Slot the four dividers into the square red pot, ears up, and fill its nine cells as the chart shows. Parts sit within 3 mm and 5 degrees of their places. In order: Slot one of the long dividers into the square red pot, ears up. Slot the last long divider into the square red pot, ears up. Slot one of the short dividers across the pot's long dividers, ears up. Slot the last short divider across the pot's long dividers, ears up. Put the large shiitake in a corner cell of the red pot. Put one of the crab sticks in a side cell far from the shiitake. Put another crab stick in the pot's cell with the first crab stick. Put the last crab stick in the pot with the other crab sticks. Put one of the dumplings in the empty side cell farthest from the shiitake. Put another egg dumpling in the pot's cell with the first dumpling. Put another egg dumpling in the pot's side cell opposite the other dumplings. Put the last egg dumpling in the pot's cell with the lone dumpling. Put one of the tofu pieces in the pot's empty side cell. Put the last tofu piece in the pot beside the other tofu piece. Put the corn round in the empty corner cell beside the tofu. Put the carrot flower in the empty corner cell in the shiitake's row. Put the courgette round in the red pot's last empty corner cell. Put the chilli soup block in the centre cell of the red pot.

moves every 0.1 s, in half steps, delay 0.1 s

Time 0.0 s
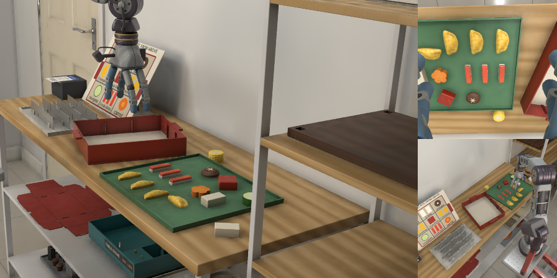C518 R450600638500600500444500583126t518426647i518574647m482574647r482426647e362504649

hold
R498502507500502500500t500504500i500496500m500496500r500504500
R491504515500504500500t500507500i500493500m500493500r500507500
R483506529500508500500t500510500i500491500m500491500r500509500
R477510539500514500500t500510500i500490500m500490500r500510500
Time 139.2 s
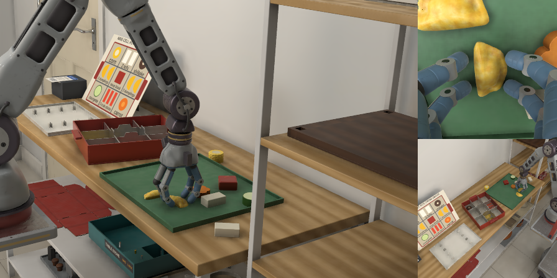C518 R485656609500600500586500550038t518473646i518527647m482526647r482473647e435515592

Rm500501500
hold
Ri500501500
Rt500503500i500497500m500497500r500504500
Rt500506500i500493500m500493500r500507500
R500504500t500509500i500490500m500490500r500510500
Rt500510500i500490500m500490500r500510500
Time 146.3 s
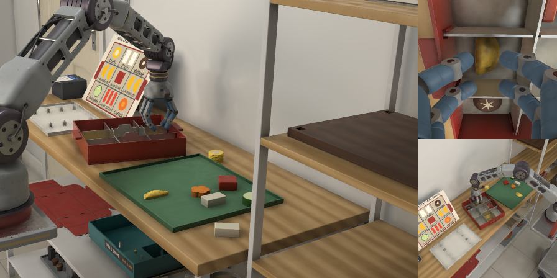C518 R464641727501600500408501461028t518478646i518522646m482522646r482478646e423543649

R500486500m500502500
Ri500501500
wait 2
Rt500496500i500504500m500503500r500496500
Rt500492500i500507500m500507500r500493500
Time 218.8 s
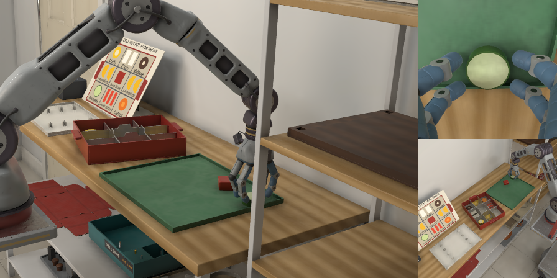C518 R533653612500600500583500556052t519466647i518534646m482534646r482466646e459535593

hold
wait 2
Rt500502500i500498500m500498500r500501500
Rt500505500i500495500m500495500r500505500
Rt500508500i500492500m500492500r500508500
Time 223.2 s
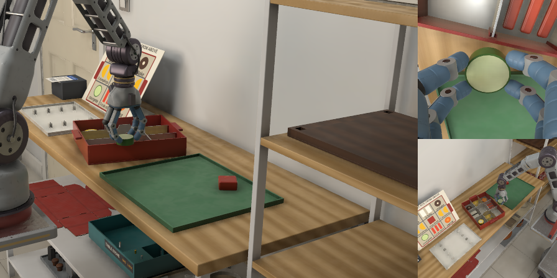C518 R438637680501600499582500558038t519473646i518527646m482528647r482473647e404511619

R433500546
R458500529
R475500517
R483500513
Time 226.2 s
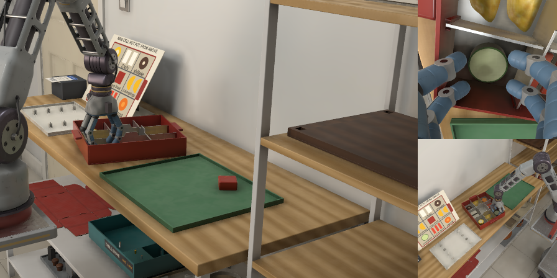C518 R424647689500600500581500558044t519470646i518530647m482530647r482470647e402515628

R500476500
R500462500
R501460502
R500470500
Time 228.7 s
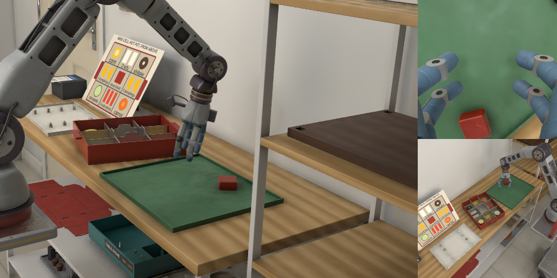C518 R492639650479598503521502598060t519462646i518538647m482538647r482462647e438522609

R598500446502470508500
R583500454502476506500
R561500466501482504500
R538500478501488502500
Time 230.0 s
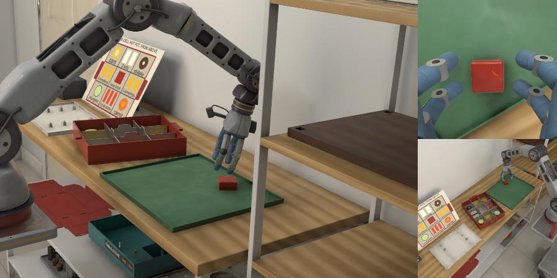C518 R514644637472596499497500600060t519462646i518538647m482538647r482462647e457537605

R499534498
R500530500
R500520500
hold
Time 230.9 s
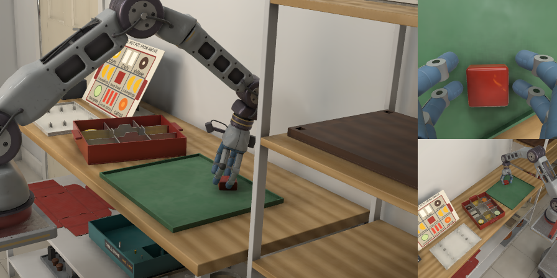C518 R514651637472596499497500600059t519463647i518537647m482537647r482463647e459539606

Rt500505500i500495500m500495500r500505500
Rt500502500m500497500r500503500
Rt500503499i500495499m500495499r500505499
Rt500503499i500495499m500494499r500506499
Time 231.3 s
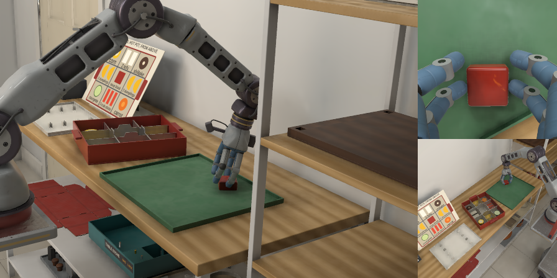C518 R514651637472596499496500600047t519469647i518531647m482532647r482468647e459539606

hold
hold
hold
R500490500t500499501i500502501m500498500r500502500
R500476500
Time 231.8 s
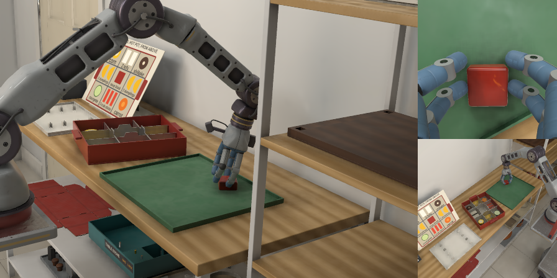C518 R514651637472596499496500600039t519472646i518527646m482531647r482469647e458539606

R501448502r500503500
R496428507500496500500i500501500m500497500
R474430527500482500500m500496500
R451448552500464500500r500504500
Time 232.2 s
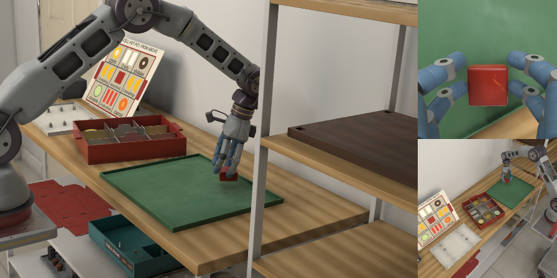C518 R514640638472596498494500600042t519470647i518529647m482531647r482469647e454534606

R432472573500450500500r500504499
R424488582500442500500m500495499r500505499
R421498587500440500500
R419500587501440502500r500505499
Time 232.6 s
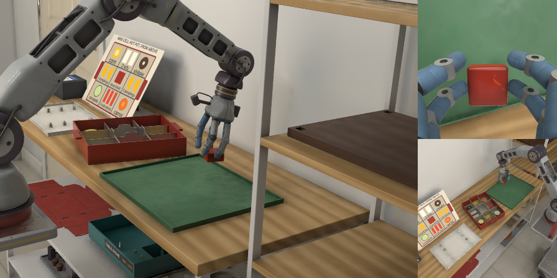C518 R500635653475596489459500591043t519470647i518529647m482531647r482469647e444530615

R417500588501440502500
R417500586500440500500m500494498
R417500586500440500500r500506499
R419500587500440500500
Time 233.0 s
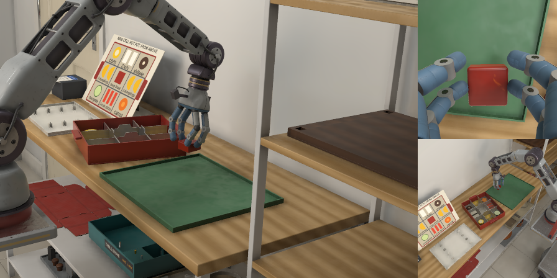C518 R484635670482596479426500567043t519470647i518529647m482530647r482469647e434529626

R419500587500440500500m500494499
R419498585500440500500
R419500585501440502500r500507498
R419500585501440502500m500493499
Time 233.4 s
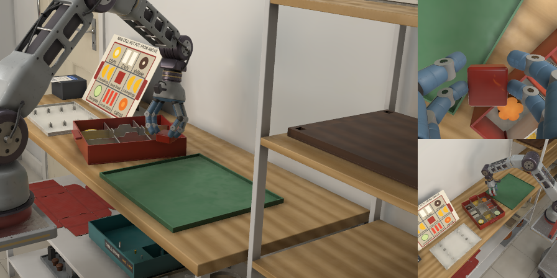C518 R467635687492596473405500530043t519470647i518529647m482530646r482469647e424530636

R417500586500440500500
R419500585502440499500
R422500582502444499500r500507499
R430500572501448502500
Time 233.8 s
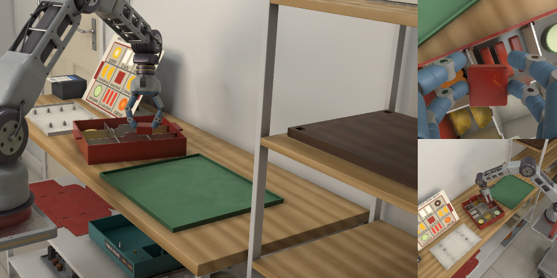C518 R451635704503596473401500488043t519471647i518529647m482530647r482470646e413533645

R448500553501462502500m500492499
R469500533500478500500
R487500514502490499500r500508499
Rm500492498
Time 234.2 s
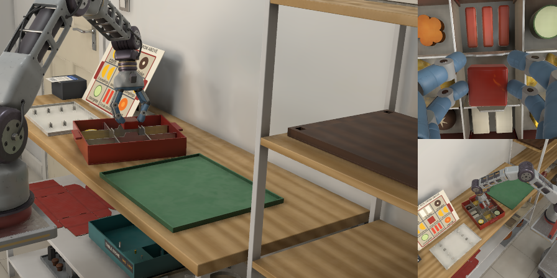C518 R442635714510596474406500465043t519471647i518529647m482530647r482470647e408535649

R500498500
Rr500508498
Rm500492498r500509498
hold
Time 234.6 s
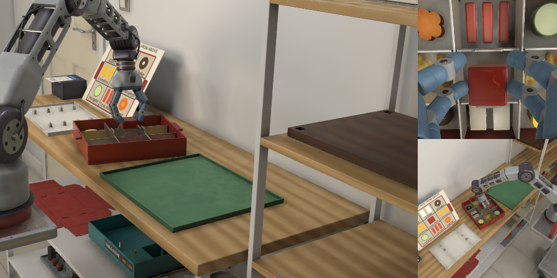C518 R442635714510596475407500464043t519471647i518529647m482530647r482470647e408535649

R500510500
R500528500500498500500
R498538501r500509498
R498534501m500491498
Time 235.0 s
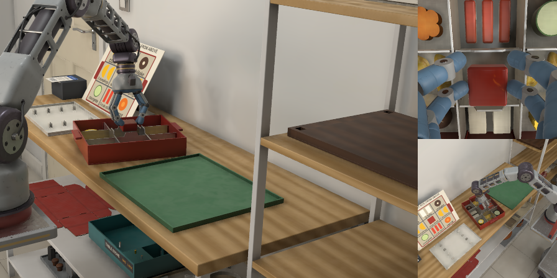C518 R442638714510596475407500464043t519470647i518529647m482530647r482470647e408535650

R500522500
hold
R500502500r500510498
hold
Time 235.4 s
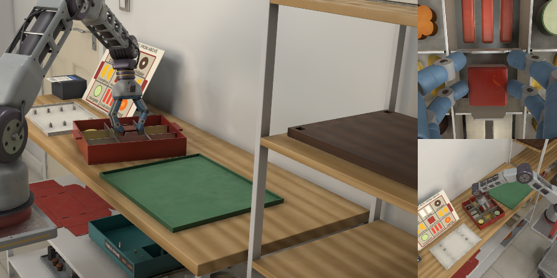C518 R442642714510596475407500464043t519470647i518529647m482530647r482470647e408537651

hold
Rt500497500i500504500m500495499r500506498
Rt500494500i500506500m500498499r500502498
Rm500499499r500501498
Rm500500499r500500499
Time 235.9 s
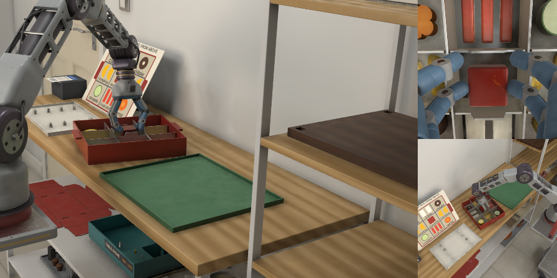C518 R442642714510596475407500464052t519466647i518534647m482531646r482469646e408537651

Ri500502500m500500499
Rm500501500r500499500
R500492500m500501500
R500476500m500502500r500498501
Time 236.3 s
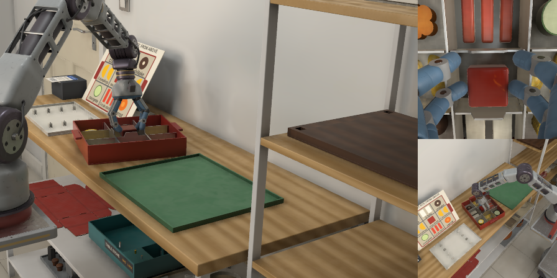C518 R442642714510596475407500464055t519465647i518535647m482532646r482468645e408537651

R500472500m500502500r500497501
R500482500m500503501r500497501
hold
hold
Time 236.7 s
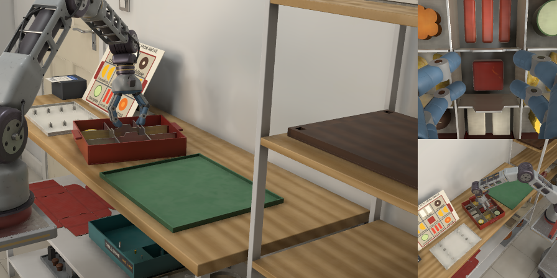C518 R442638714510596475407500464055t519465647i518535647m482535647r482465647e408536650

hold
R509496485502508499500t500497500i500503500m500503500r500496500
R519490468504520499500t500493500i500507500m500506500r500493500
R534478442508538498500t500490500i500510500m500510500r500490500
R546472424511552495500t500489500i500511500m500511500r500489500
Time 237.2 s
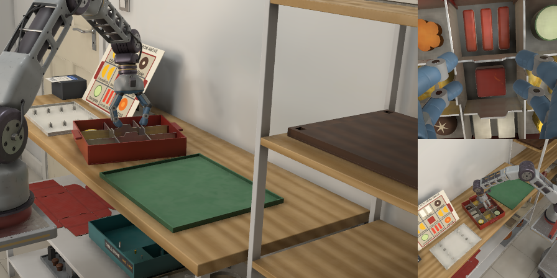C518 R445636709507597476403502476067t519458647i518541647m482541647r482459647e410531645

R556466407513562495500t500491500i500509500m500509500r500491500
R557466403511566495500t500495500r500494500
R557464401512566497500
R557466403511566495500
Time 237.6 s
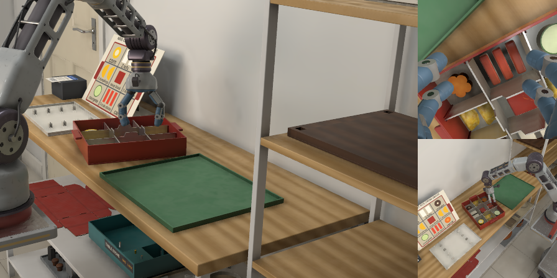C518 R456629689501599483402505521084t519450647i518550647m482550647r482450647e414520629

R557466403513566495500
R557466403513566495500
R557464401513566495500
R558466404511566495500
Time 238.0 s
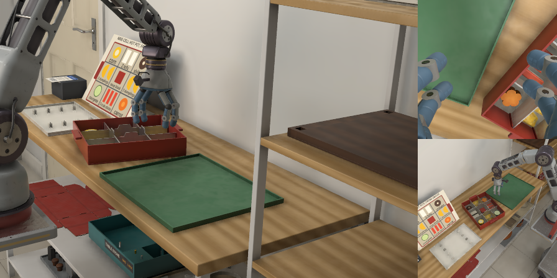C518 R466623672499600491419504558084t519450647i518550647m482550647r482450647e415513617

R552468412509560496500
R544474424510552497500
R530482447506536498500
R519490468503520497500
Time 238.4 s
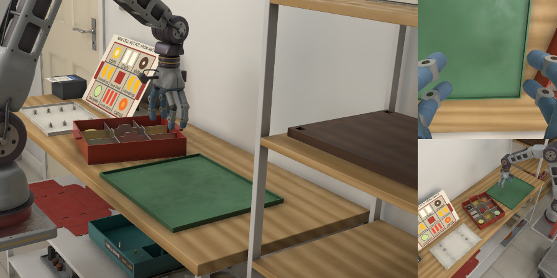C518 R477617655499600500450500587084t519450647i518550647m482550647r482450647e415507601

R507496488499508498500
hold
R501500502
hold
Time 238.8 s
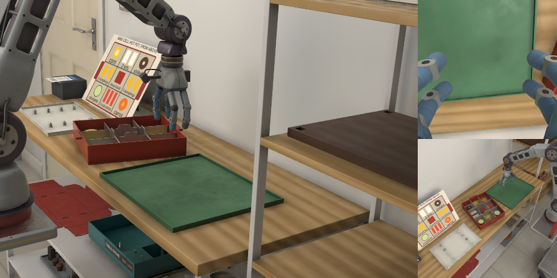C518 R478616653500600500454500589084t519450647i518550647m482550647r482450647e414507601

hold
hold
hold
hold
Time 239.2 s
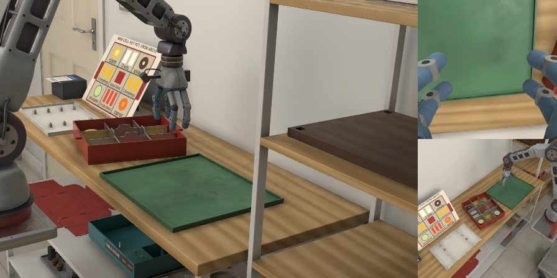C518 R478616653500600500454501589084t519450647i518550647m482550647r482450647e414507601

hold
hold
hold
hold
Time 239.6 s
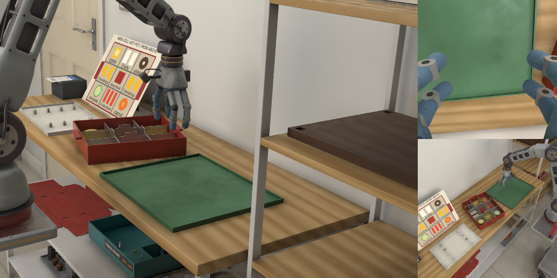C518 R478616653500600500453501589084t519450647i518550647m482550647r482450647e414507601

done
